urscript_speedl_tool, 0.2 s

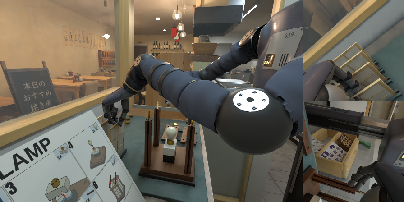R 108 182 677, -16 49 -86, 98 -3 -21, 36, tips 15 21 124, 24 72 125, 6 73 125, -10 40 66, -21 39 59. L -114 210 516, -1 100 0, 97 1 -25, 0, tips 15 -38 124, 23 -53 125, 7 -53 125, -10 -40 64, -21 -39 58. Base. Camera 380, 1 24 97, 100 -2 0

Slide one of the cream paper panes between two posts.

speedl(in_tool([0.000, 0.000, 0.000, 0.00, 0.00, 0.00]), a=5) # right
rq_move(158) # right
set_thumb([0.000, 0.000, 0.000]) # right
set_index([0.000, 0.000, 0.000]) # right
set_middle([0.000, 0.000, 0.000]) # right
set_ring([0.000, 0.000, 0.000]) # right
set_little([0.000, 0.000, 0.000]) # right
speedl(in_tool([0.000, -0.002, -0.019, 0.00, 0.00, 0.00]), a=5) # left
rq_move(255) # left
set_thumb([0.001, -0.009, -0.003]) # left
set_index([-0.001, 0.006, -0.003]) # left
set_middle([-0.002, 0.005, -0.002]) # left
set_ring([0.000, 0.000, -0.009]) # left
set_little([0.001, -0.003, -0.009]) # left
set_base([0.000, 0.000, 0.00])
